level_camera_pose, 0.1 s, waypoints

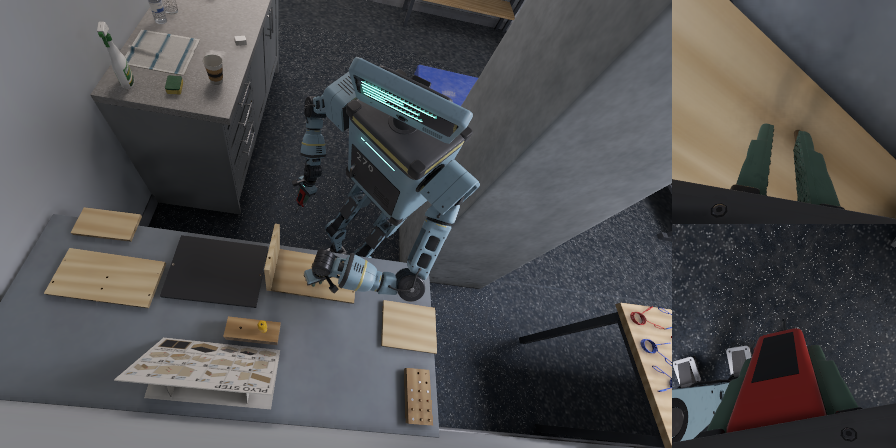R 44 1510 989, -19 97 -17, -64 1 77, 42. L 115 1251 417, -2 100 -2, -92 -2 -39, 20. Base. Camera 2058, 13 87 48, 99 -15 0
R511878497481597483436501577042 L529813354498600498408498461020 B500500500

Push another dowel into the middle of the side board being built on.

R511877497480596483436500577032 L529810354500600500408500460020
